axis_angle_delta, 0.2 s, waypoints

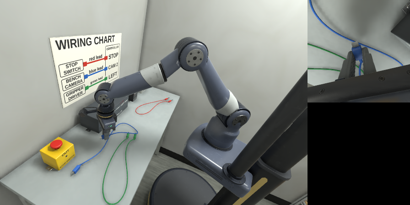R 458 403 67, 0 0 -100, 96 -29 0, 17. Base. Camera 62 679 576, 46 -72 -53, -76 -62 18

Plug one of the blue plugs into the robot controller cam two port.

position: 2.6 -6.7 -0.2; rotation: 0.01 0.01 -1.00 17.4; gripper: 0.8
base: 0.0 0.0 0.0
